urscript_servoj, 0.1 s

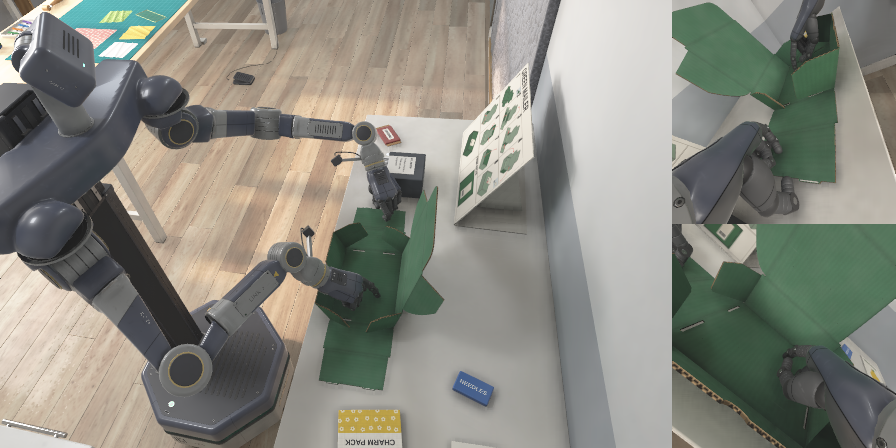R joints 22 59 -87 87 24 -68 63, 555 -14 5, 7 3 -100, 99 13 8, 0, tips 33 78 94, 29 110 121, 5 40 63, -10 37 59, -22 38 55. L joints 53 61 -73 56 98 -65 -68, 586 287 -1, 8 -11 -99, -53 84 -14, 22, tips 16 -21 106, 17 -72 108, 7 -44 74, -10 -40 66, -21 -39 60. Torso joints 519. Base. Camera 726 -608 973, -20 64 -74, 97 21 -8
servoj([0.3882, 1.0351, -1.5131, 1.5122, 0.4179, -1.1904, 1.0920]) # right
rq_move(255) # right
set_thumb([0.033, 0.078, 0.094]) # right
set_index([0.029, 0.110, 0.121]) # right
set_middle([0.005, 0.040, 0.063]) # right
set_ring([-0.010, 0.037, 0.059]) # right
set_little([-0.022, 0.038, 0.055]) # right
servoj([0.9219, 1.0732, -1.2713, 0.9826, 1.7113, -1.1418, -1.1902]) # left
rq_move(198) # left
set_thumb([0.016, -0.021, 0.106]) # left
set_index([0.017, -0.072, 0.108]) # left
set_middle([0.007, -0.044, 0.074]) # left
set_ring([-0.010, -0.040, 0.066]) # left
set_little([-0.021, -0.039, 0.060]) # left
set_torso([0.519])
set_base([0.000, 0.000, 0.0000])

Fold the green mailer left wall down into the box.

servoj([0.3580, 1.0415, -1.5100, 1.4555, 0.4934, -1.2046, 1.0478]) # right
set_index([0.028, 0.090, 0.126]) # right
set_little([-0.021, 0.038, 0.055]) # right
servoj([0.9115, 1.0649, -1.2721, 0.9816, 1.7084, -1.1350, -1.1862]) # left
rq_move(196) # left
set_thumb([0.016, -0.020, 0.107]) # left
set_index([0.016, -0.072, 0.108]) # left
set_little([-0.022, -0.039, 0.059]) # left
set_torso([0.518])
set_base([0.000, 0.000, -0.0003])
